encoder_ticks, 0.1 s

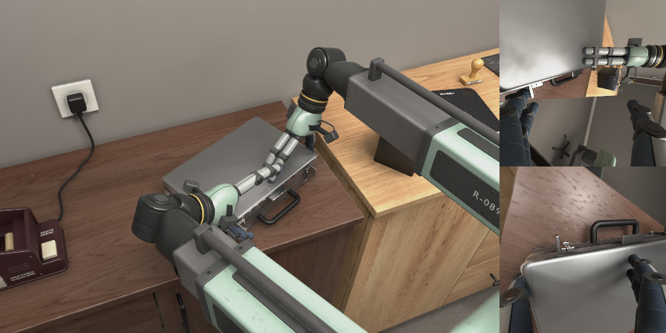R joints 3 87 164 20 -91 -104, 617 -117 53, -6 34 -94, -18 92 35, 126, tips 0 -78 144, 12 74 147, -12 74 147. L joints 9 82 41 59 -88 81, 524 33 122, 10 -85 -51, 6 -51 86, 126, tips 0 75 145, 12 -82 142, -12 -74 147. Torso joints 656. Camera 71 369 797, 57 -40 -72, -56 -83 1
2082,3035,164,2272,1007,860,126,0,-78,144,12,74,147,-12,74,147,2150,2975,41,2720,1050,2975,126,0,75,145,12,-82,142,-12,-74,147,656

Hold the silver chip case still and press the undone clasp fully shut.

2072,3032,162,2268,1011,868,121,0,-71,147,12,74,147,-12,74,147,2138,2970,43,2733,1060,2972,122,0,75,145,12,-68,149,-12,-74,147,656
